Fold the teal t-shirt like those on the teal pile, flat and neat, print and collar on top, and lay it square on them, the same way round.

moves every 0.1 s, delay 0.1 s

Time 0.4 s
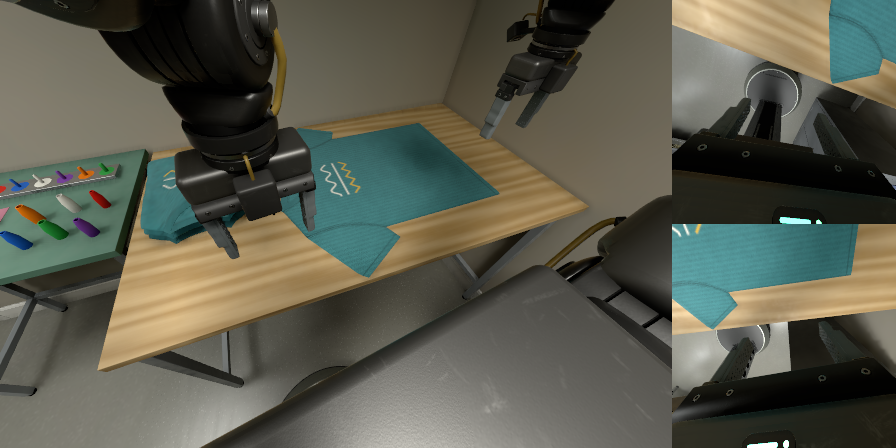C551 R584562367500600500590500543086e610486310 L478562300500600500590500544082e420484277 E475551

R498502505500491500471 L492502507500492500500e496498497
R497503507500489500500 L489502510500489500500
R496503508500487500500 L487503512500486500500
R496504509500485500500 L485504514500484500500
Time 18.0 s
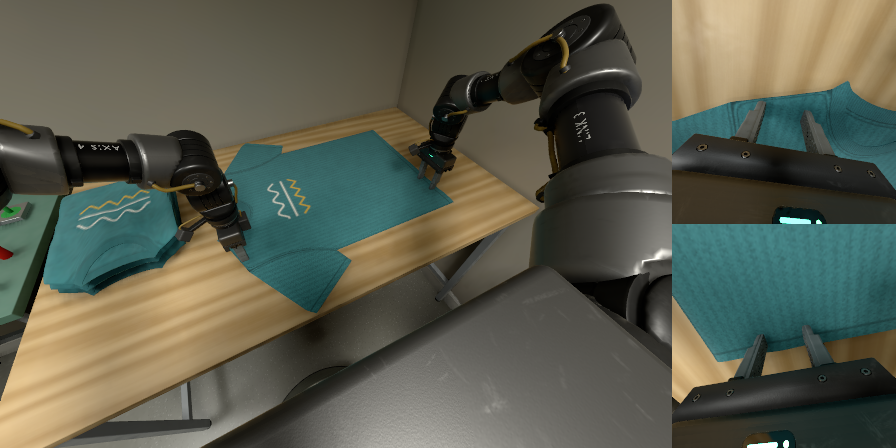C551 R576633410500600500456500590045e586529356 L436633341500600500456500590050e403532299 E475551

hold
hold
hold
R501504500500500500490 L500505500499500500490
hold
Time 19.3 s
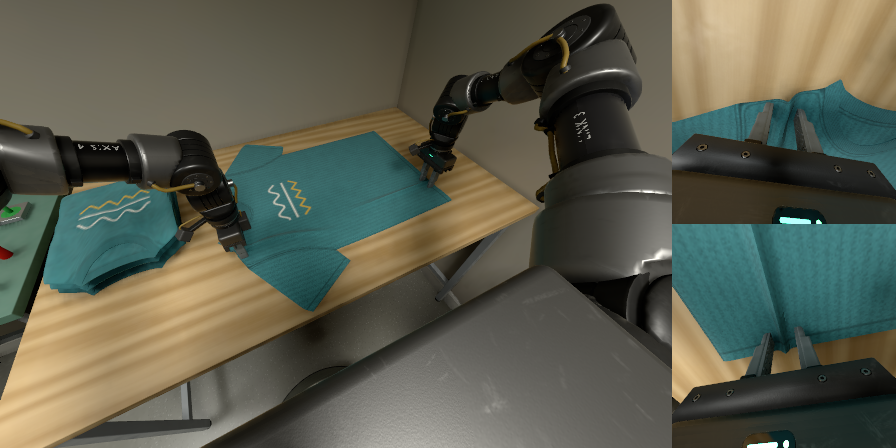C551 R576633410500600500456500590030e586529356 L436633341500600500456500590030e403532299 E475551

hold
L500505500499500500497
hold
hold
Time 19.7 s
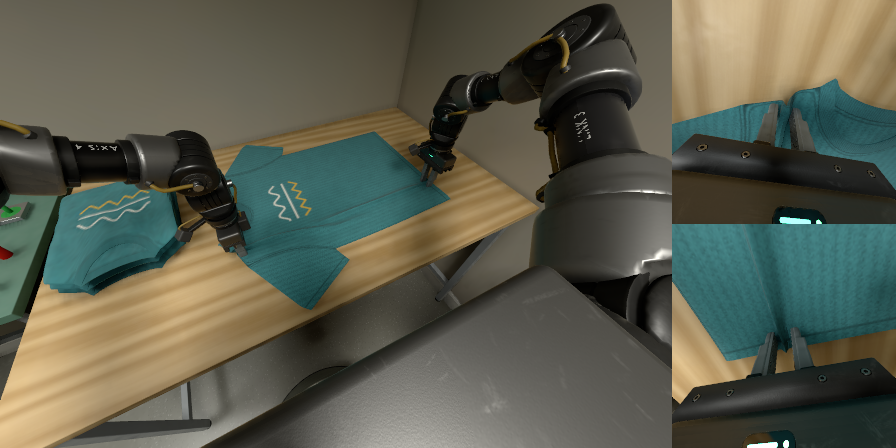C551 R576633410500600501456499590021e586529356 L436633341500600500455500590018e402532299 E475551

hold
hold
R501504500499500500490 L500504500499500500491
R501504500499500500490 L500504500499500500491
R500504500500500500491 L500505500500500501495
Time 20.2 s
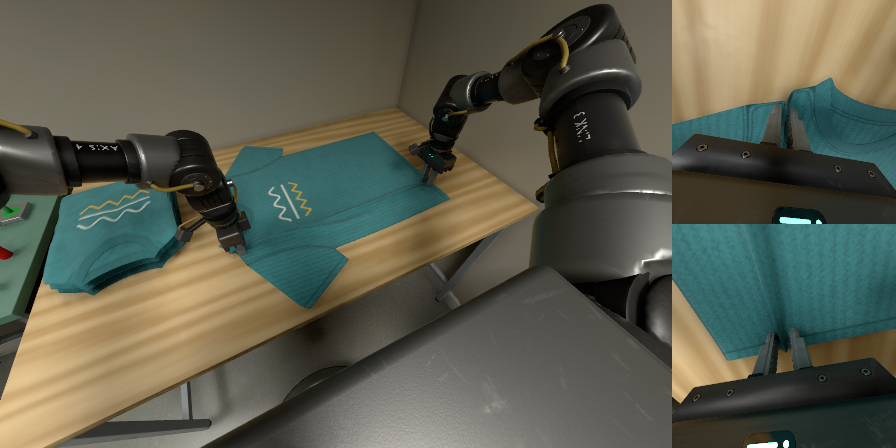C551 R576633410500600500456500590012e586529356 L436633341500600500455500590009e403532299 E475551

R500504500500500500494
R501504500500500500495
R501504501 L500505500499500500500
hold
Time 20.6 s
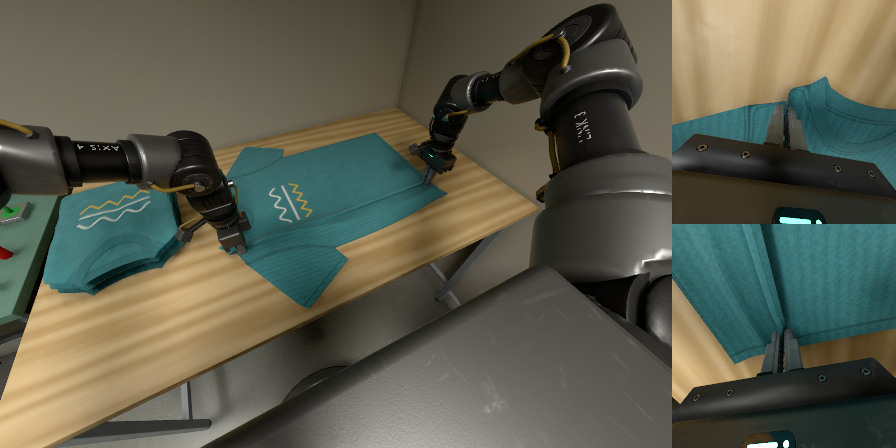C551 R576633410500600500456499590004e586529356 L436633341500600501455499590004e403532300 E475551

hold
R501504501499500500490
hold
hold
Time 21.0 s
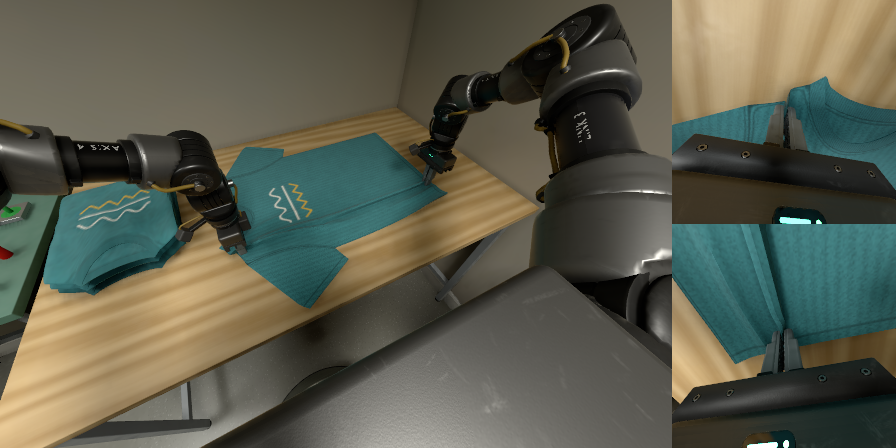C551 R576633410499600500456500590004e586529356 L436633341500600500455500590004e403532300 E475551

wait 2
R501503501 L499503500
R501501501 L499501500
R501496502 L499497501
R501491502 L499491501
R500484502 L498485501
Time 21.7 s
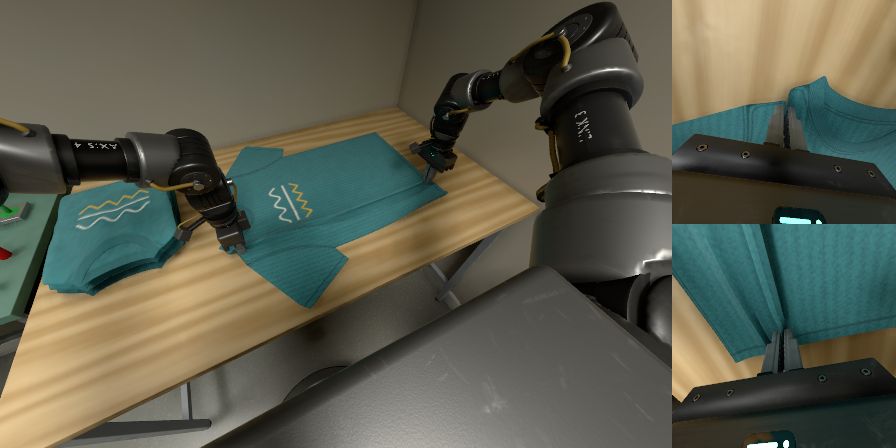C551 R576632410499600500456500590004e586529355 L436632340500600500455500590004e403531299 E475551

R499480502 L497480501
R498476504501500500500 L497477503e502480495
R498476506502500500500 L497476505501500500500e502481495
R498476508 L497476507502500501500
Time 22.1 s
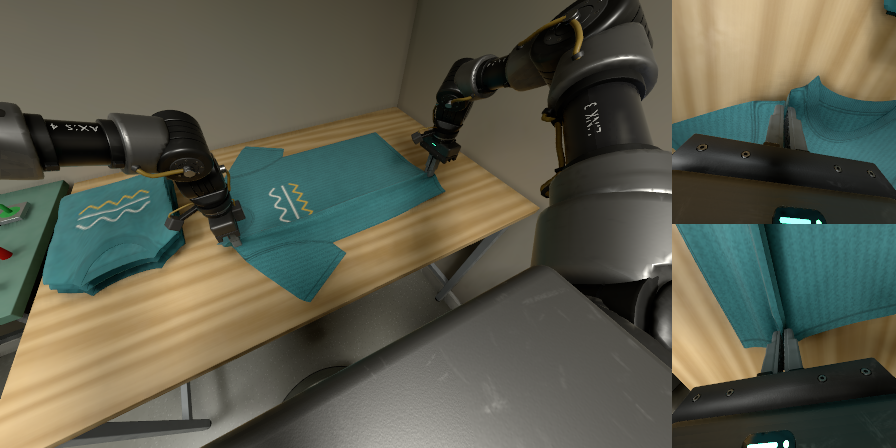C551 R576623411499600500456499590004e586524354 L435623341500600500455500590004e403526297 E475551

R498476508502500501500 L495476507502500502500
R497475509503500502500 L495475509503500502500
R496475509504499502500 L494475509504500502500
R496476510504499501500 L494476509504500502500
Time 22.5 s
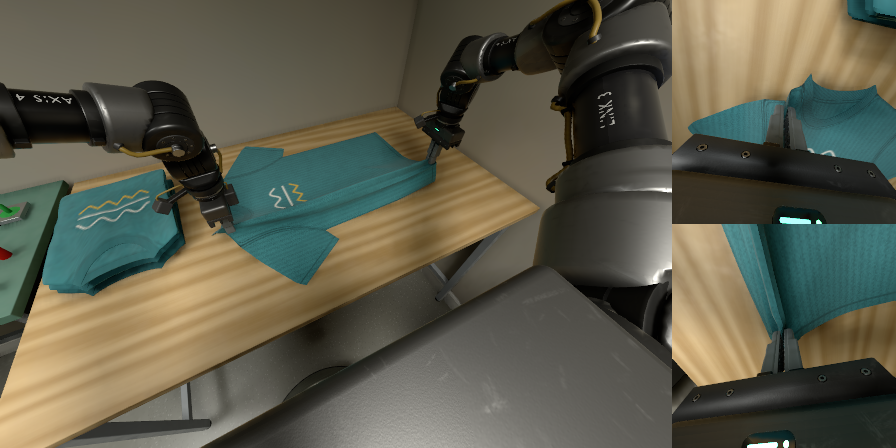C551 R575613415497600504456495590004e586519352 L433613345498600504455496589004e404519295 E475551

R495476510504500501500 L494477509504500502500
R494476511504500502500 L494477510504500502500
R495476511504500502500 L494477510503500502500
R496477510503500502500 L494476510503500502500
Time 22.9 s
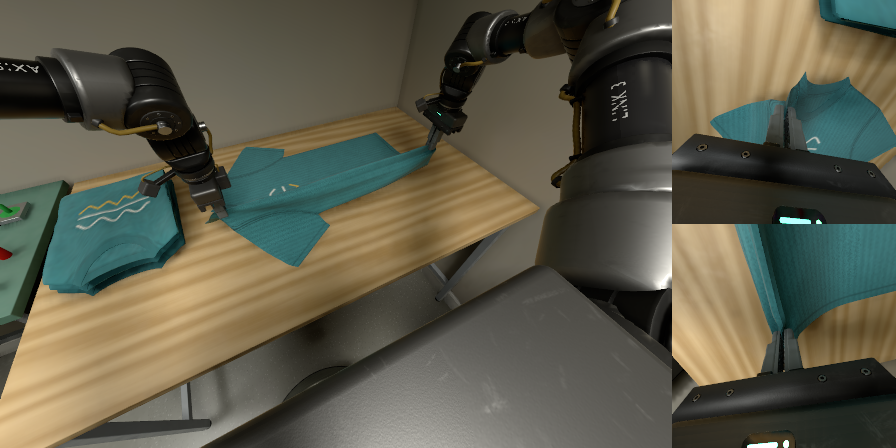C551 R572603419495599510456489589004e585514350 L431604349495599510456489589004e404513293 E475551

R496477510503500501500 L494477510503500502500
R495477510504500501500 L494476510503500502500
R495477510504500501500 L494477510503500502500
R495476511504500502500 L494477510504500502500
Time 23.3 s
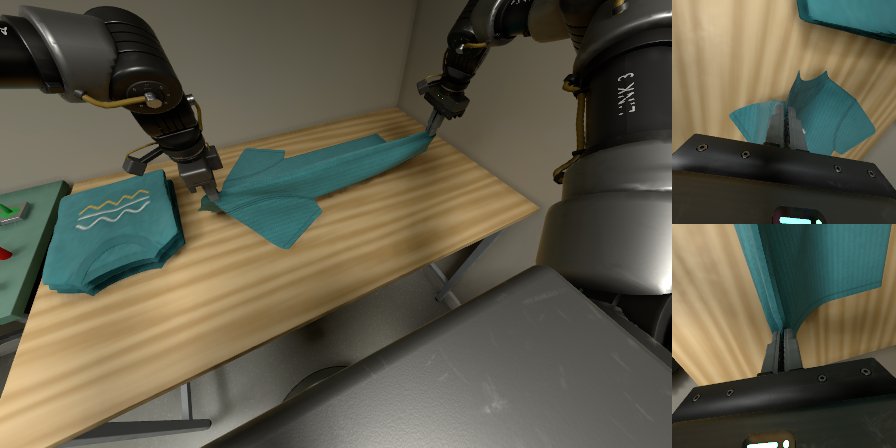C551 R570592424493599515456483588004e583510349 L428592354493599514456484588004e407506290 E475551

R495477511503500502500 L494477510504500502500
R495477512504500502500 L494477511504500502500
R494477512504500501500 L494478512503500502500
R494478511504500502500 L494478512503499502500
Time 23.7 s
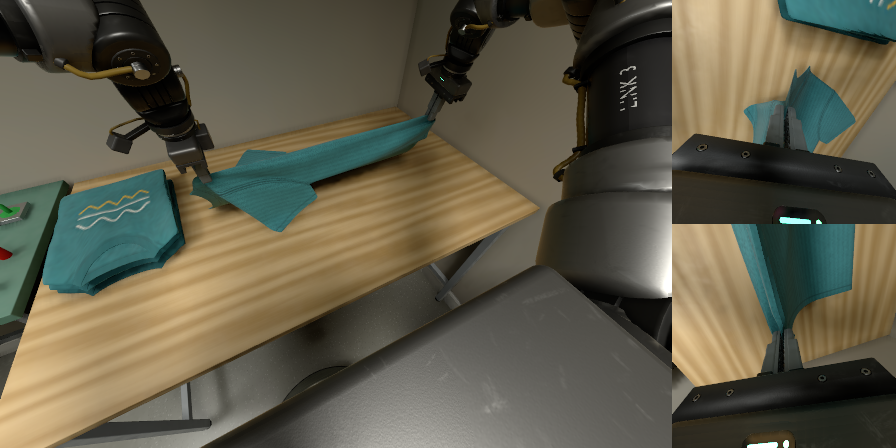C551 R568584428490598519457478588004e581508348 L426584358490598519457479588004e408503289 E475551

R494478511504500502500 L494478511504500502500
R495480511504500502500 L495481510504500502500
R495482510503500501500 L495483509503500502500
R496486508502500501500 L496486508502500501500
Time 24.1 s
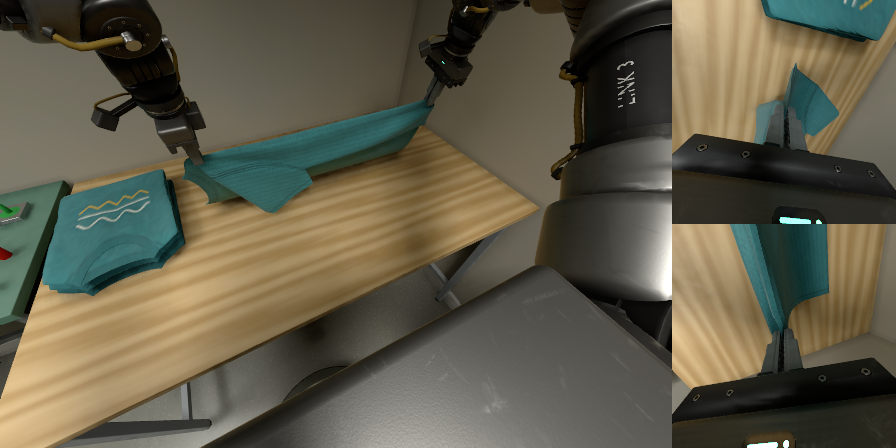C551 R566575433488596524458473586004e578506348 L424576363488596524457473586004e411499288 E475551

R497490506502500501500 L497490506502500501500
R499494504 L498493504
R500496502 L499496502
R500498501 L499498500
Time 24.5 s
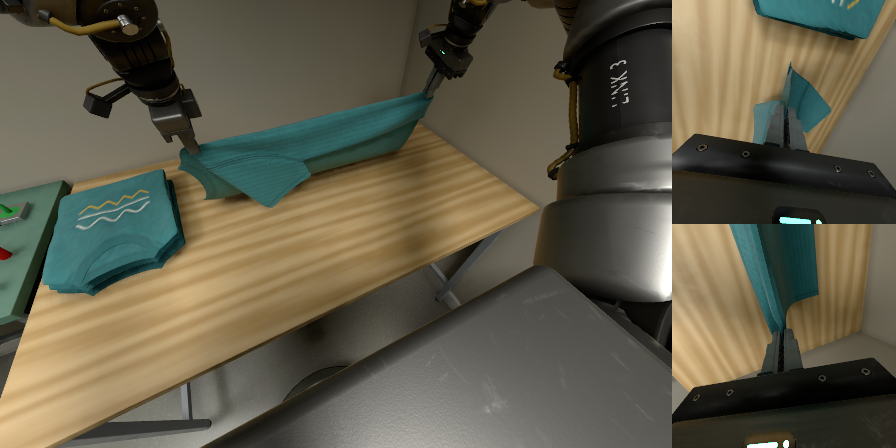C551 R565572435487596526458471586004e575506349 L423572365487596526457471586004e414498287 E475551

hold
hold
L500499500
hold
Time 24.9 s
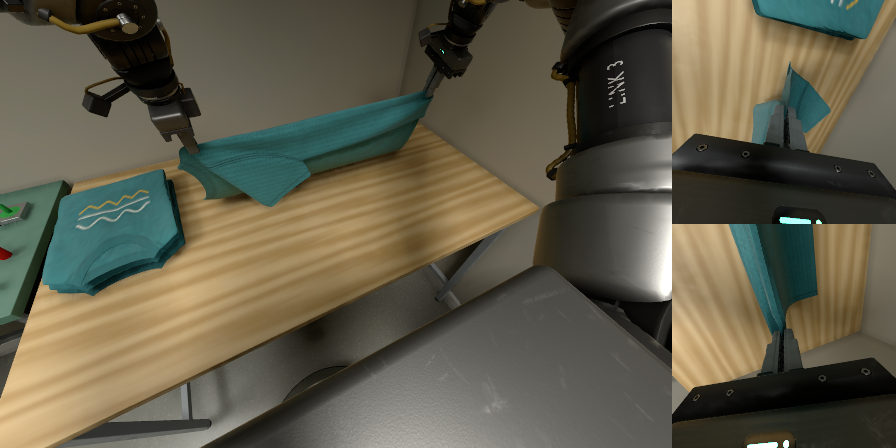C551 R565572435487596526458471586004e575506349 L423572365487596526457471586004e414498287 E475551

hold
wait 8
R501500499501500500500 L500500499
R501501498 L500501498
R502502495 L502503495
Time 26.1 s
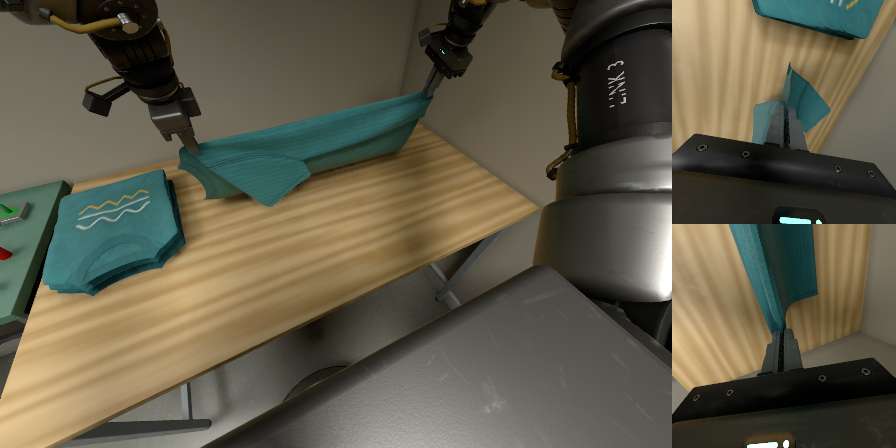C551 R565572435487596526458471586004e575506349 L423572365487596526457471586004e414498287 E475551

R503504493 L503505493501500501500
R504506491501500500500 L504507491
R505509489 L505508489
R507511487 L506511486501500500500
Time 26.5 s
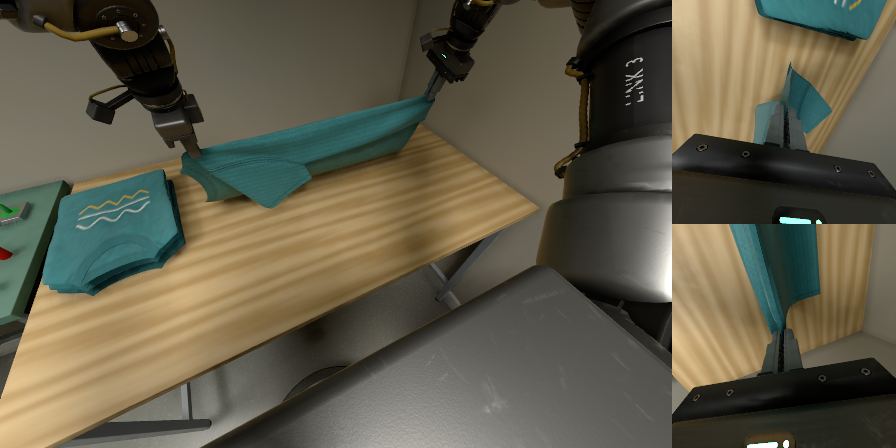C551 R566574433487595527458470586004e580504347 L424574363486595527458470585004e412498286 E475551

R508513485501500501500 L507513484
R508513484e530504489 L507514484501500501500
R508514483502500501500 L508514483501500501500
R509515483 L508515483
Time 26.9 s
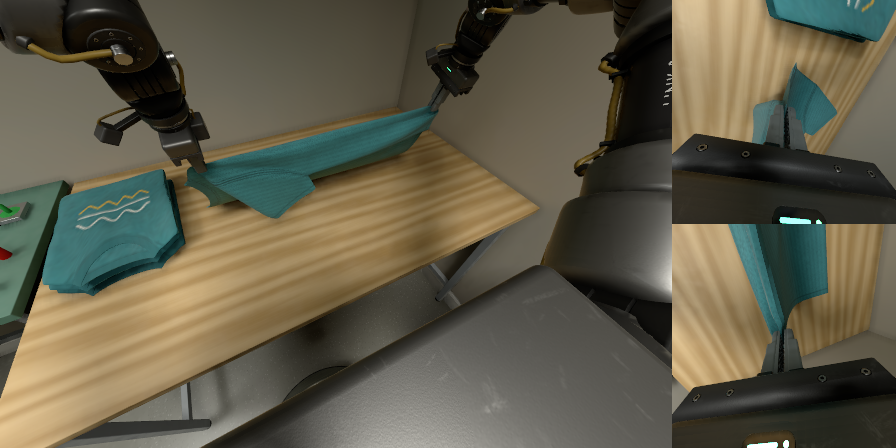C551 R569579427486595528458468585004e590505343 L427579357486595528458469585004e408498285 E475551

R508515483 L508515483501500500500e494500497
R508515483501500500500 L507515483501500501500
R508515483 L507515482501500501500
R508515483502500501500 L509515483501500501500
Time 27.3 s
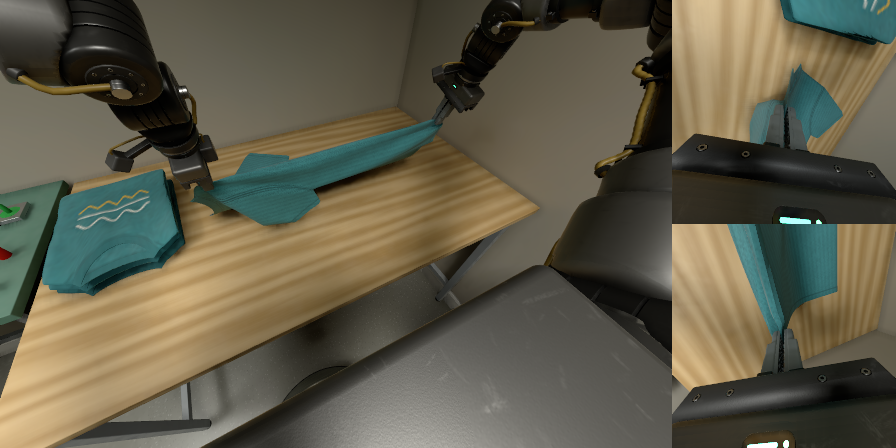C551 R573586419485594530459467585004e603507338 L431586349485594530458467584004e405498284 E475551

R508516483 L508516484
R508517484 L507517484501500501500
R508517485501500500500 L507516484502500500500
R507516485502500501500 L507517484
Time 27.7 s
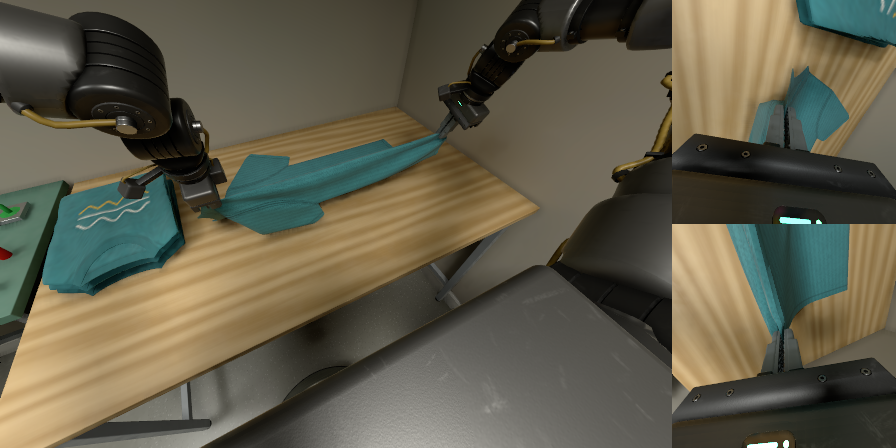C551 R575592413484594531459465584004e609510335 L434592343484594531458465584004e404500285 E475551

R507516485 L507517484501500501500
R508517484 L508517484501500501500
R508517484501500500500 L508516485501500501500
R508516484502500501500 L508516485501500501500
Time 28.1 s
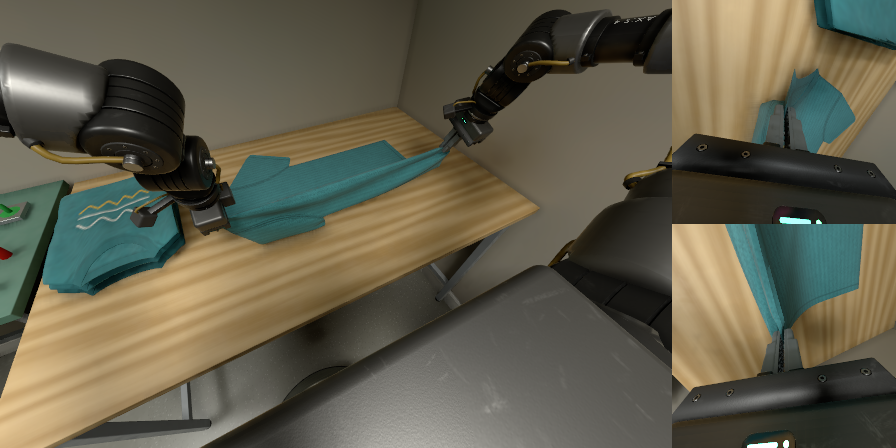C551 R579599407484593533459463584004e617515331 L437599336483593533459463583004e404503287 E475551

R508515484 L507516484501500501500
R508515484502500501500 L507515483502500501500
R509515484 L508515483
R509514483502500500500 L508514483501500501500
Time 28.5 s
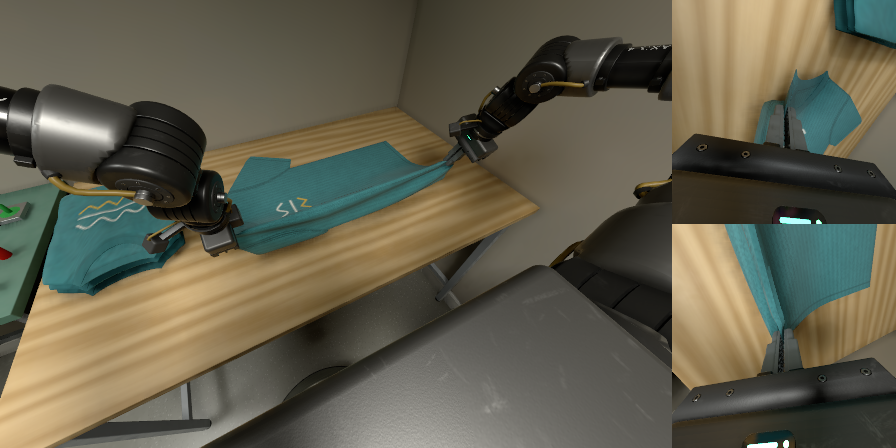C551 R582606400482592535460461583004e625522326 L440606330482592535459461582004e407506290 E475551

R509514483 L508514483501500501500e514503507
R509514482502500501500 L509514482502500501500
R509513483 L509513482
R508513483502500501500e516528483 L508512483502500501500
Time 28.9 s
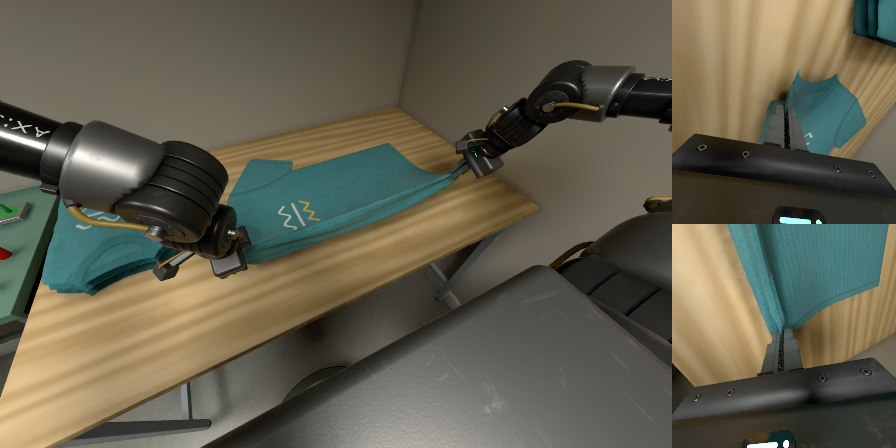C551 R586613392481591537460458582004e636536317 L444613322481591537460459582004e414508294 E475551

R507512484e511509484 L507512484
R506512484502500500500 L507513483502500501500
R508512483502500500500 L508513482
R509513482502500501500 L509513482502500501500
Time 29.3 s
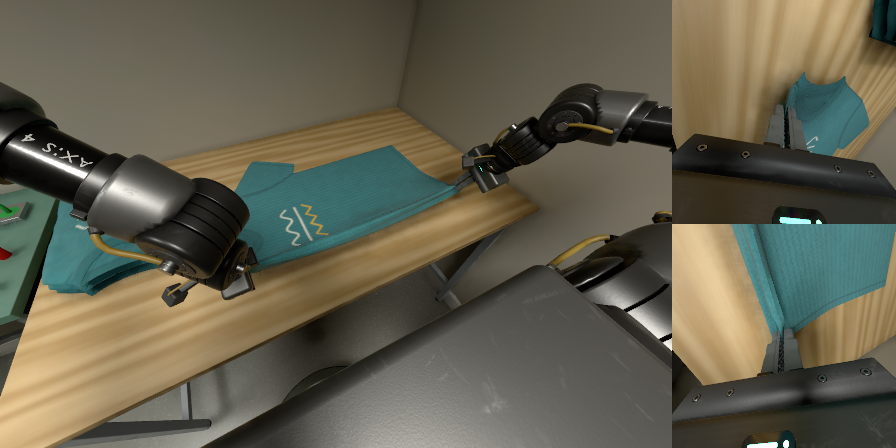C551 R588617386481590539460456581004e638537313 L447617316481590539460457581004e420511297 E475551

R510514482 L509514483
R509514483501500501500 L508514484501500501500
R508513485502500501500 L507514484501500501500
R507512486 L506513486
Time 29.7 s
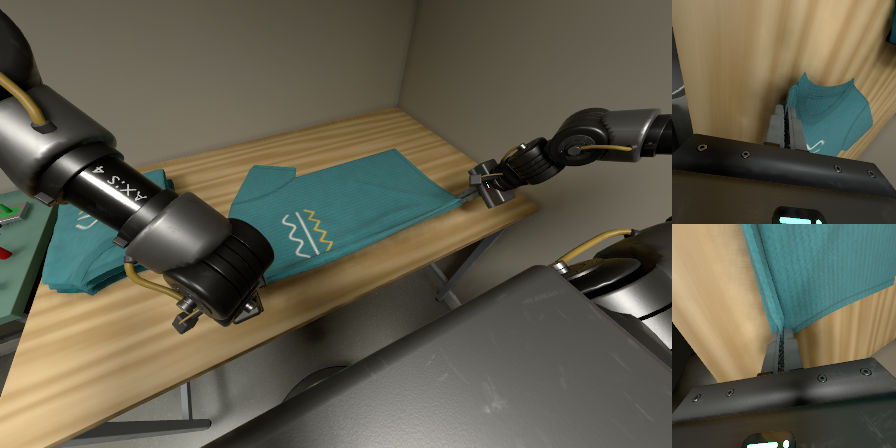C551 R592623379480589541461454580004e639530308 L451623309480589541460454580004e431516301 E475551

R506511487 L506512487501500501500
R504509490501500501500 L505509490
R503507493 L504507492501500500500e515511504
R503505496 L502505495e507512503
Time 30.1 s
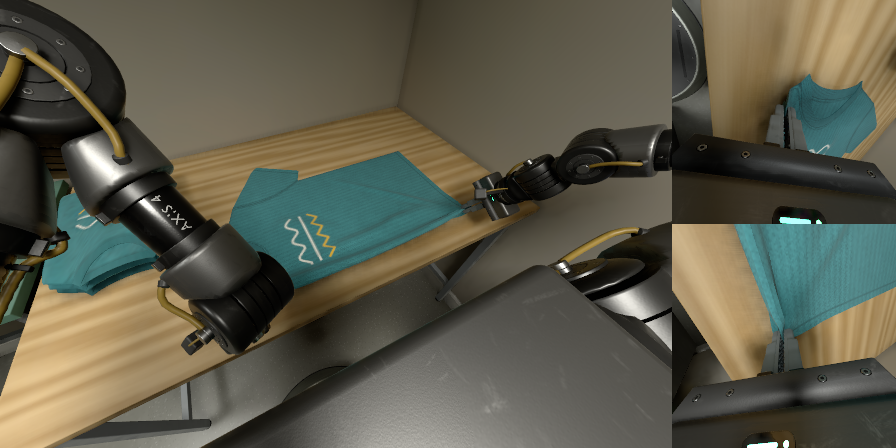C551 R595629373478588543461452579004e640528305 L453628303478588542461453579004e443522303 E475551

R501502497 L501503497e500511503
R500501498 Le498506501
hold
hold
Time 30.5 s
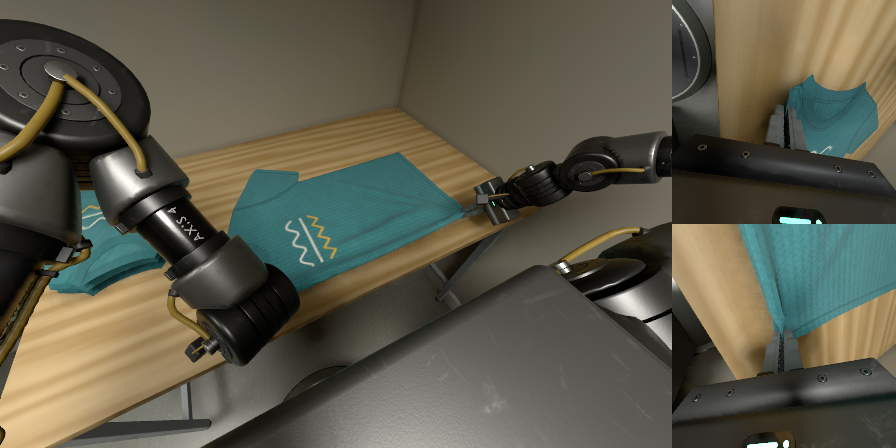C551 R596630372478588543461452579004e640528305 L454630302479588542461453579004e443525304 E475551

hold
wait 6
R500500500500500500522 L499500499500500500522
hold
hold
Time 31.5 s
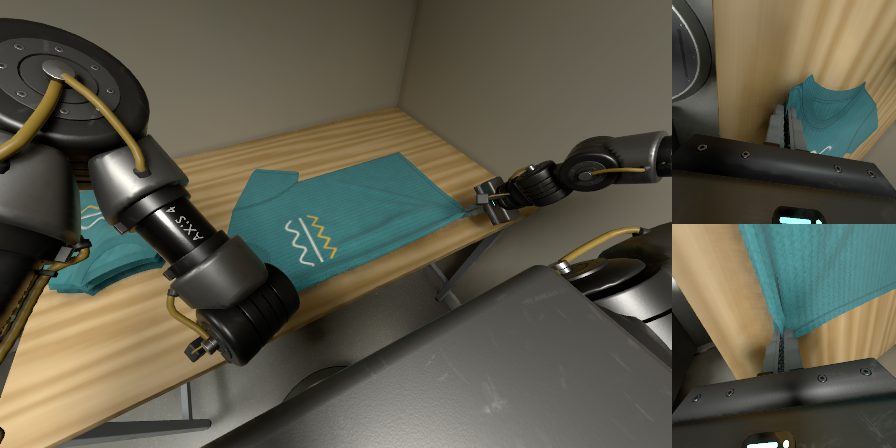C551 R595630372478588542461452579004e640528305 L454630302479588542461453579004e442525304 E475551

L500500500
hold
hold
hold
hold
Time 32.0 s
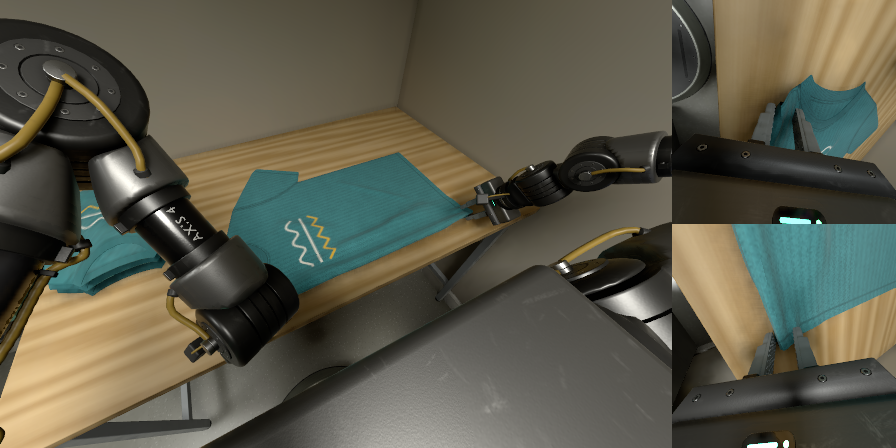C551 R596630372478588543461452579026e640528305 L454630302479588542461453579026e442525304 E475551

R500498499 L500498499
R501496498 L501496497
R502492495499500499500 L502493495499500500500
R503489494498500498500 L503489494498500499500
R503486494497500498500 L503487494497500498500
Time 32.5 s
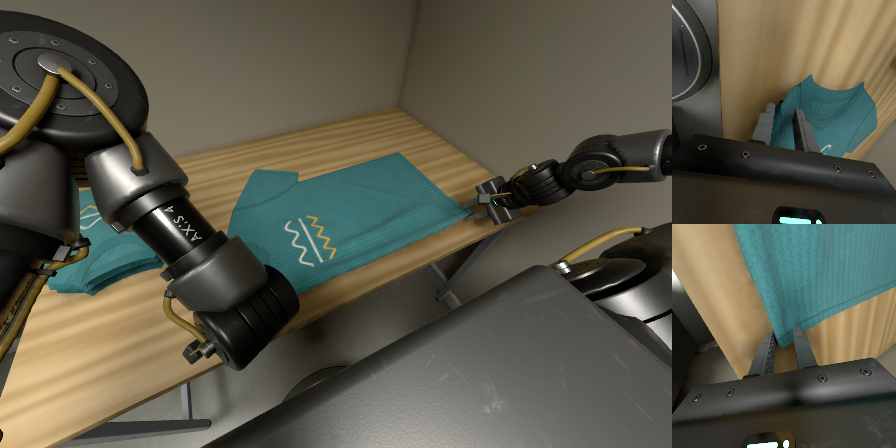C551 R596628371479588542461453579026e640526304 L454628301479588542461453579026e443523303 E475551

R502486494496500498500 L502486495496500498500
R502486495496500498500 L501487496496500498500
R501487496496500498500 L501487496496500498500
R501488497496500498500 L501489497496500498500
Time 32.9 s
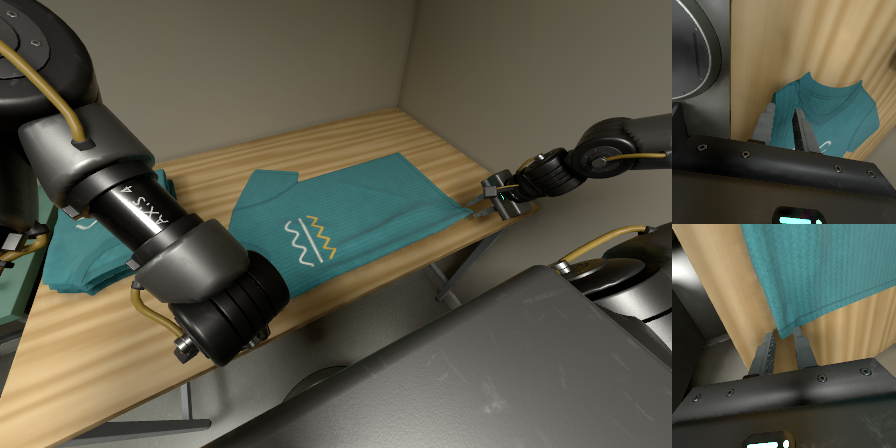C551 R597623369481591538460458581026e639521303 L455623299481591538460458581026e438517301 E475551

R501491498496500499500 L501491498496500498500
R500495499498500499500 L501494499
R500498500
hold
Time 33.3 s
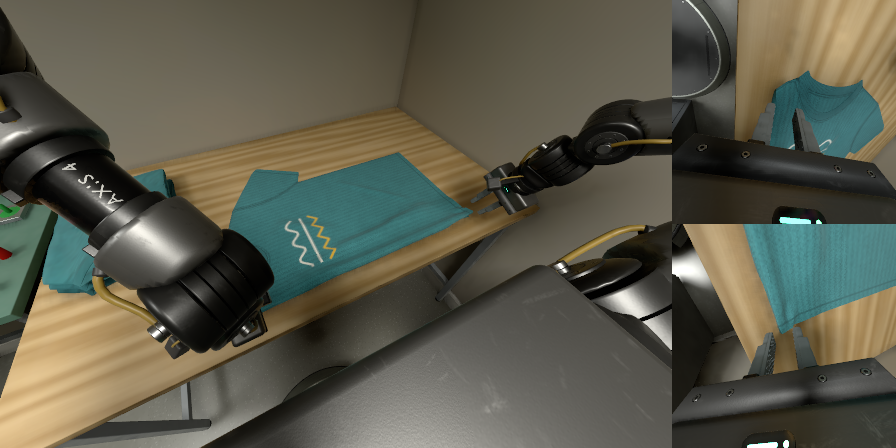C551 R598619368484593534459463583026e638518303 L456619298484593533459463583026e432513299 E475551

hold
L499500500
R499498500499500500524 L499499500499500500524
R499496501498500499500 L499497501
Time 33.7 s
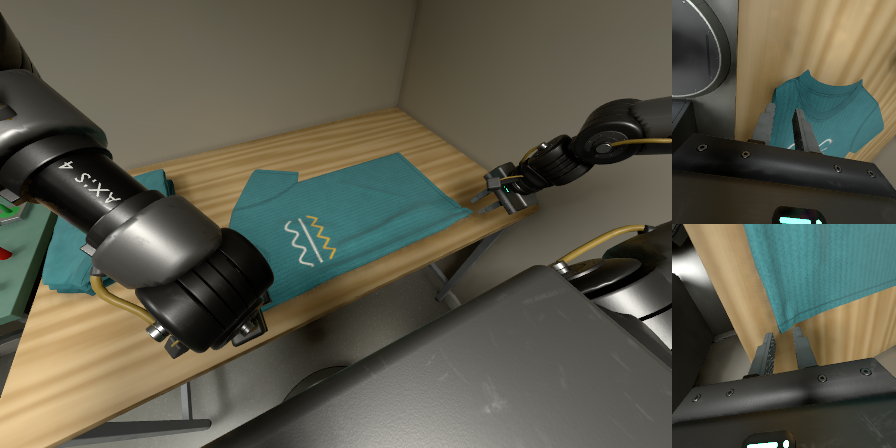C551 R598619368484593533459463583026e637517303 L456619298483593533459463583026e431512299 E475551

R498493503497500498500 L498493504497500498500
R497488505495500498500 L497488506495500497500
R495485507494500497500 L496485508493500497500
R494484509493500496500 L496485510493500497500
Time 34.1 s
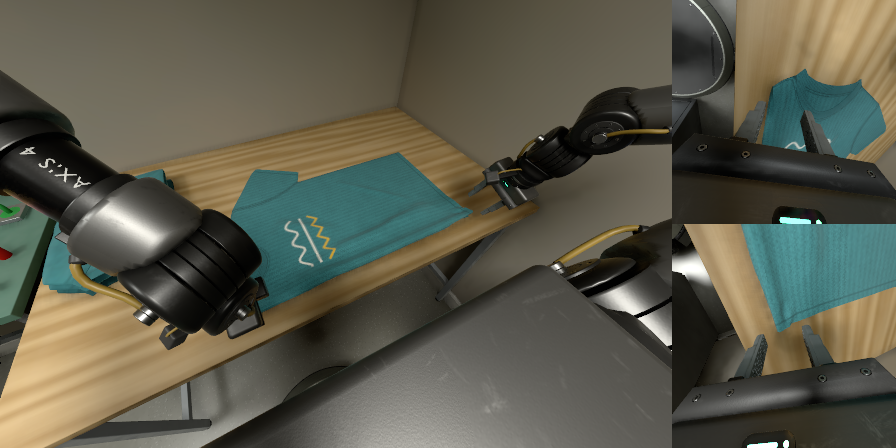C551 R597616369485594529458467585050e636517305 L455616300485595529458468585050e424511297 E475551

R494485510492500496500 L496485511493500496500
R493486511492500496500 L495485512492500496500
R492486512492500497500 L494486513492500496500
R492486513493500497500 L493487514493499496500
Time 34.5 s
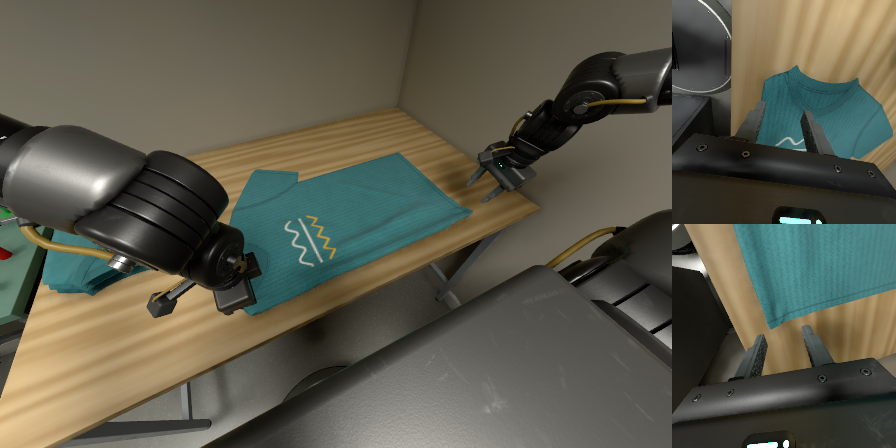C551 R594609374491598518457480588050e627512316 L453609305491598517457481588050e407508291 E475551

R492487514493500496500 L493489514493499496500
R492489515493500496500 L493489515493500496500
R492490516493500497500 L492490516493500497500
R492491516493500497500 L491491517493500497500
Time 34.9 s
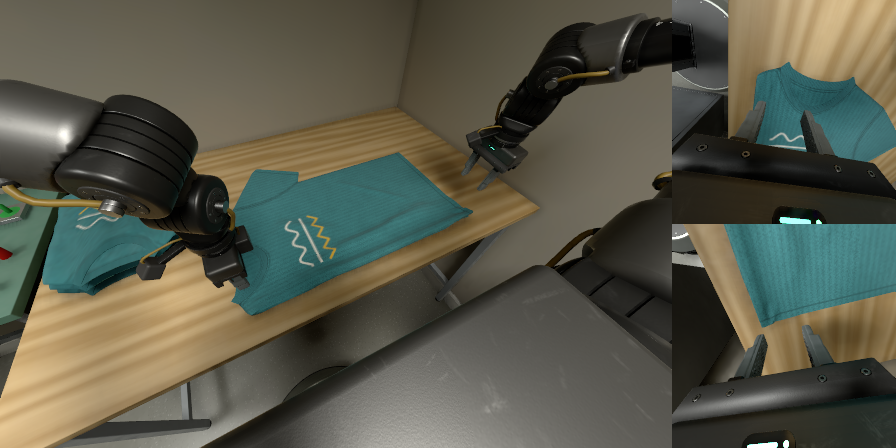C551 R591604379496600508456491589050e618506323 L451604310496600508455491589050e402508289 E475551

R493493513495500497500 L493494513494500497500
R494495509497500498500 L496496509
R497498505 L498498504499500499500
L500498501
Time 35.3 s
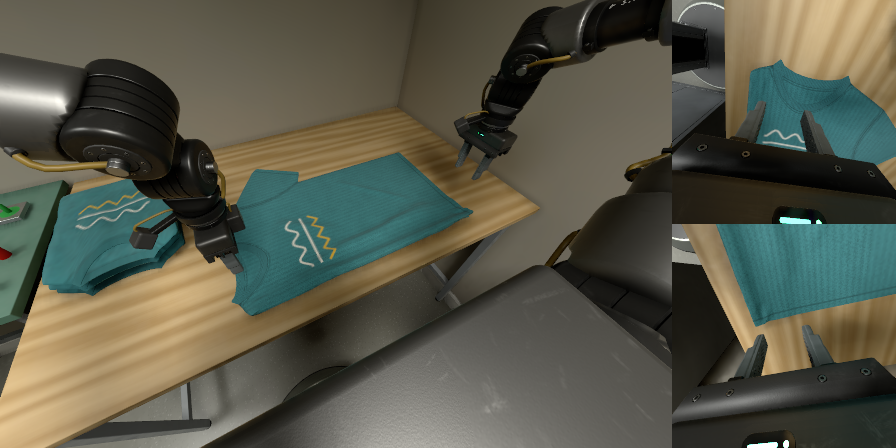C551 R588601385500600500456500590050e608503331 L448602316500600500455500589050e399508287 E475551

hold
hold
R500499500499500500500
hold
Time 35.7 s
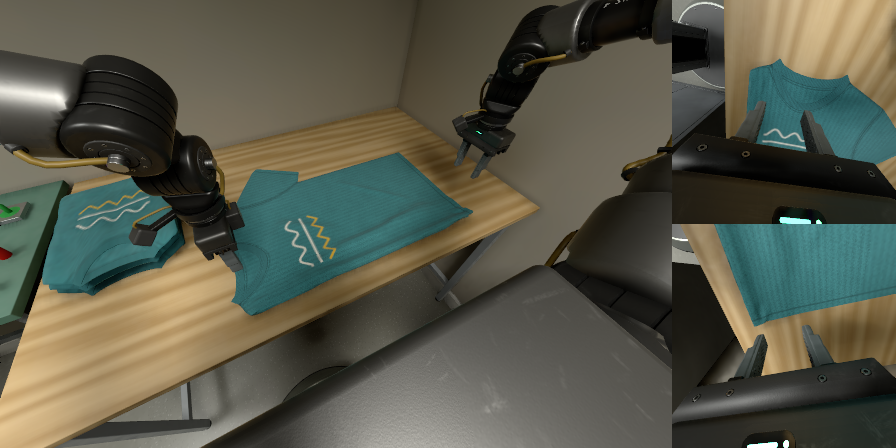C551 R588601385500600501456499590050e607503331 L448601316500600500455500589050e398508288 E475551

hold
R500500499
B504500500
B514500500
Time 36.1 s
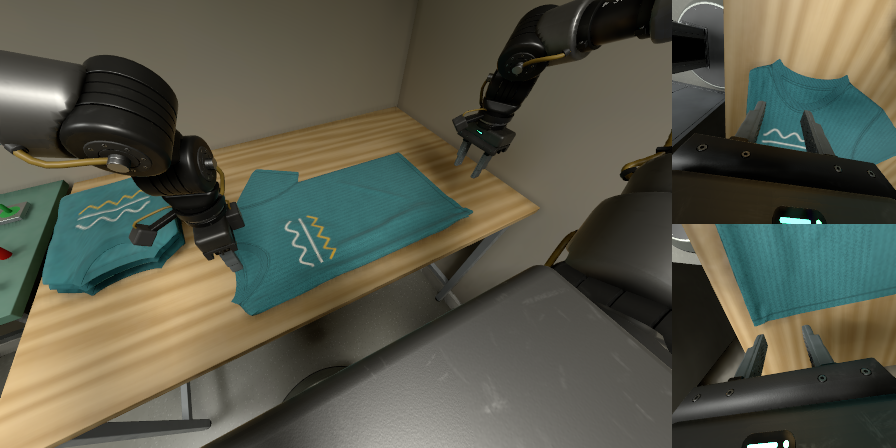C551 R588601385500600500456500590050e606503332 L448601316500600500455500589050e398508288 E475551

B528500500
B542500500
L498503504499500500500 B553500500
B560500500
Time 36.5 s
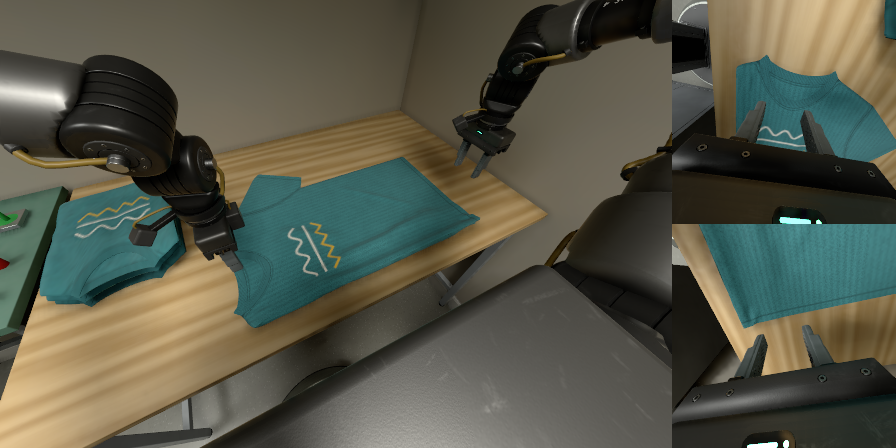C551 R588601386500600500456500590050e606503333 L448601317500600500455500589050e398508289 E475551

B562500500
B558500500
B551500500
B540500500
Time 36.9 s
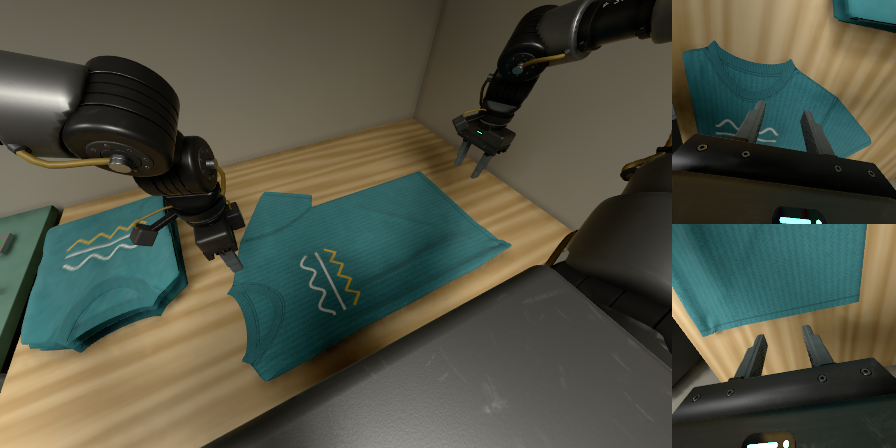C551 R588601385500600499456501590050e607503331 L448601316500600499455500589050e399508287 E475551

B526500500
B511500500
hold
hold
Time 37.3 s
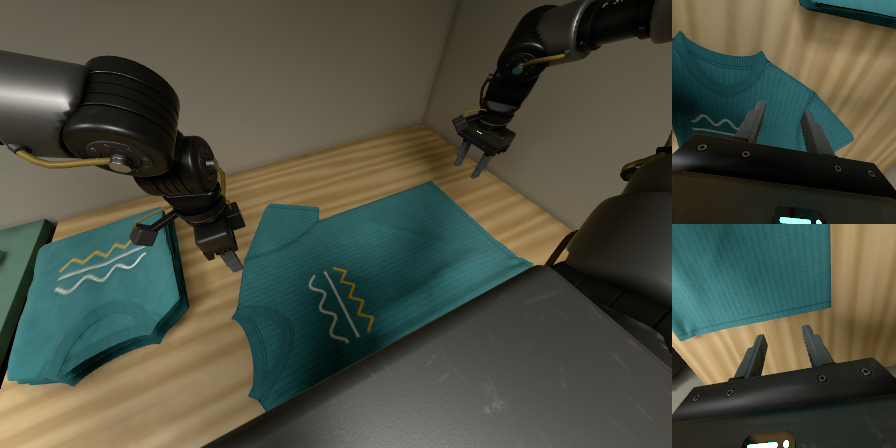C551 R588602385500600499456501590050e607502330 L448602316500600499455501589050e399508287 E475551

hold
hold
hold
hold
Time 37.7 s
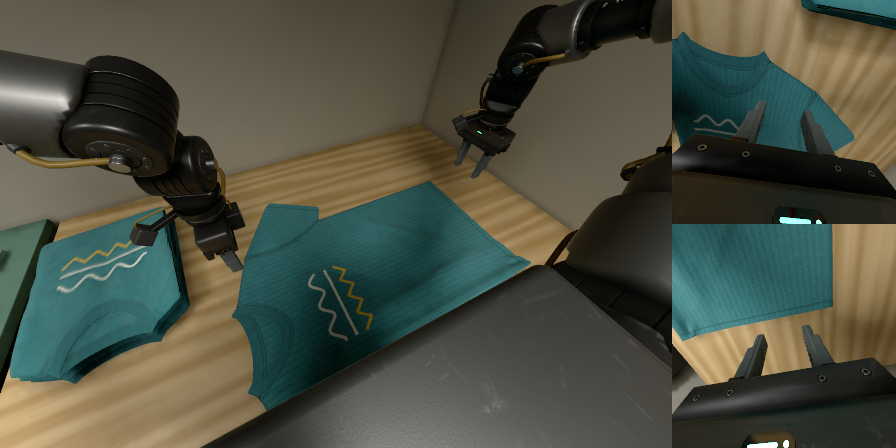C551 R588601385500600500456500590050e607503332 L448601316500600500455500589050e399508288 E475551

hold
R500504499 L500504499
R499510500 L499511500
R499519501 L499519501
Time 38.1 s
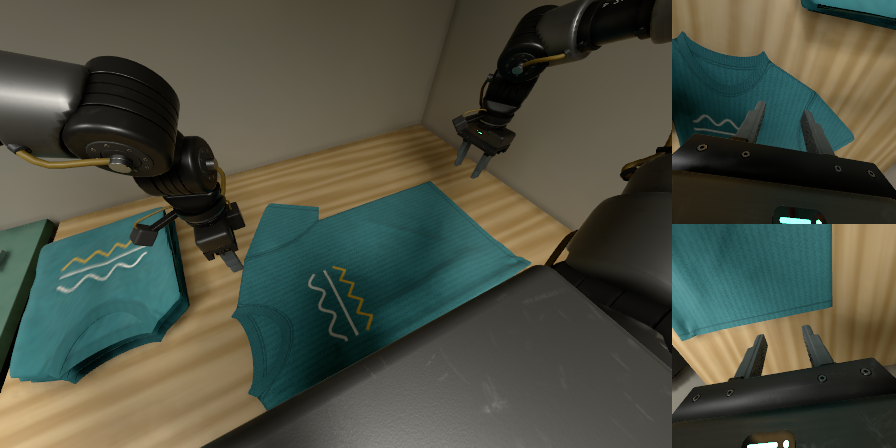C551 R588602385500600500456500590050e607503332 L448602316500600500455500589050e399509288 E475551

R499525501 L499525501
R499530500 L499529501
R499530500 L499530501
R498530501 L499530501
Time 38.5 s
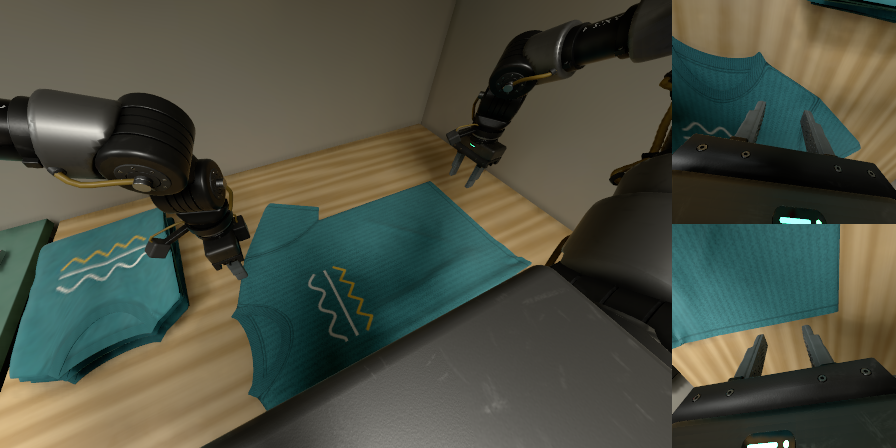C551 R588613385500600499456501590050e607510336 L448613317500600500455500589050e398518293 E475551

R499529501 L499530501
R499529500 L499530501
R499527500 L499528500
R499521499 L499521500
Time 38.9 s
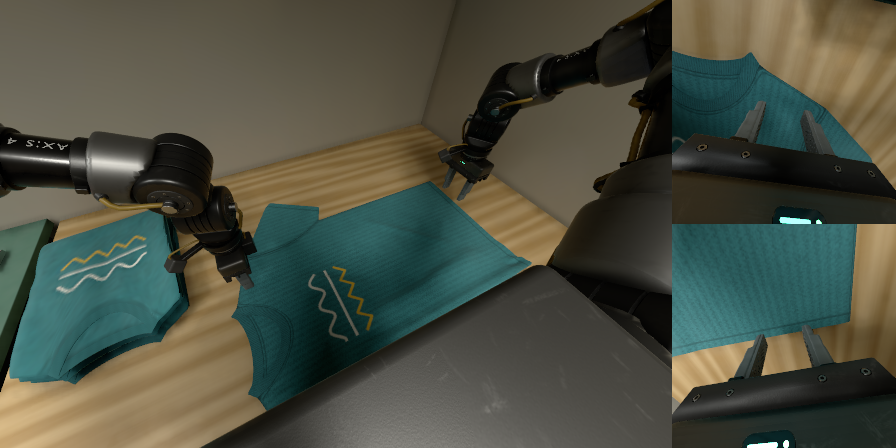C551 R587624386500600499456501590050e606515340 L448624317500600500455500589050e399525295 E475551

R499515500 L499515500
R499510500 L499509500
R500508500 L500508499
R500506500 L500507500
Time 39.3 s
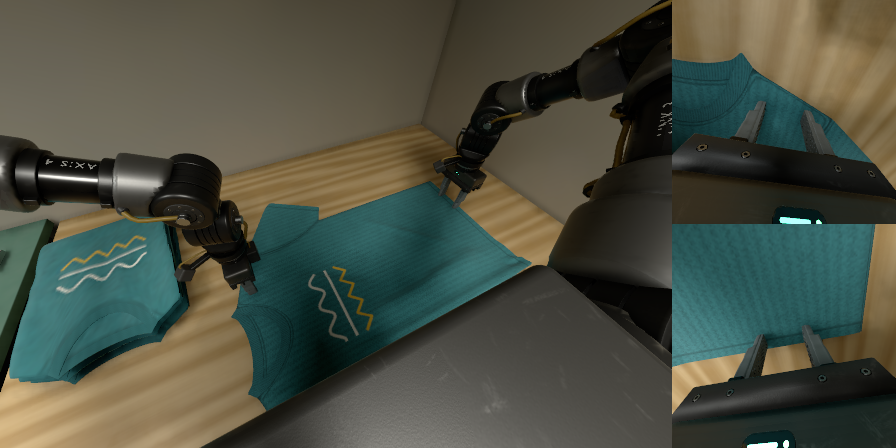C551 R587631386500600499456501590050e606520342 L447631317500600500455500589050e399531297 E475551

R500505500 L500506500
R500504500
hold
L500504501
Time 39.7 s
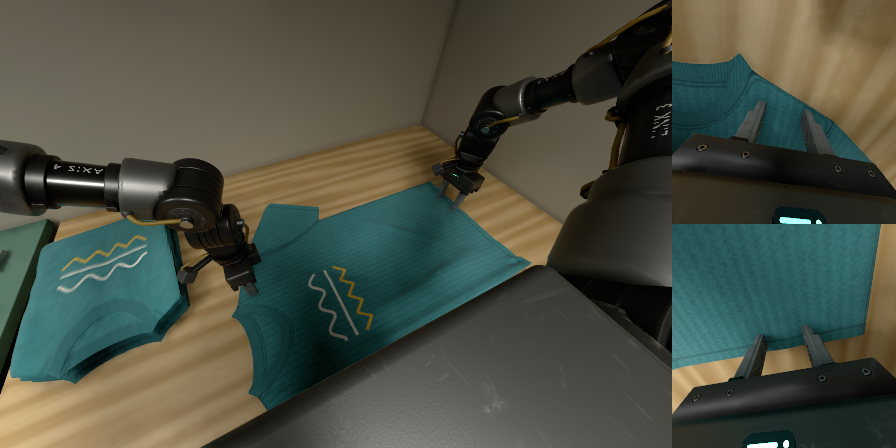C551 R587633386500600500456500590050e605521344 L447633317500600500455500589050e399533298 E475551

hold
R500503500500500500490 L500504500500500500490
hold
hold
hold
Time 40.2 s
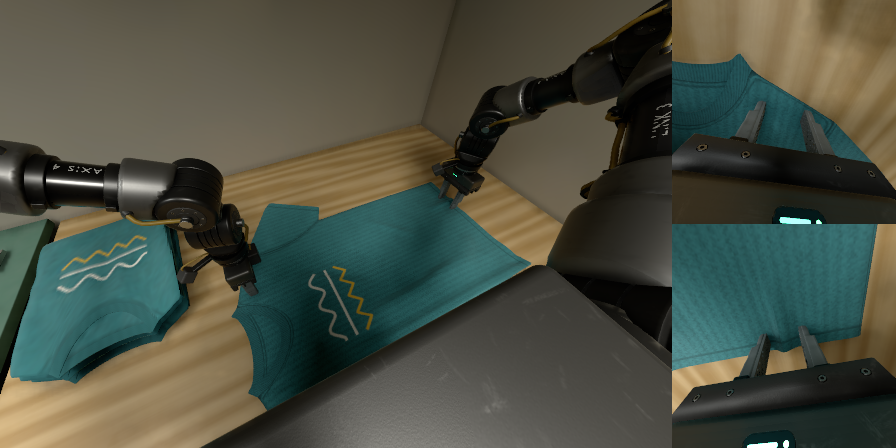C551 R587633386500600500456500590040e605521343 L447633317500600500455500590045e399533298 E475551

hold
hold
R500503500499500500490 L499504501500500501490
hold
hold
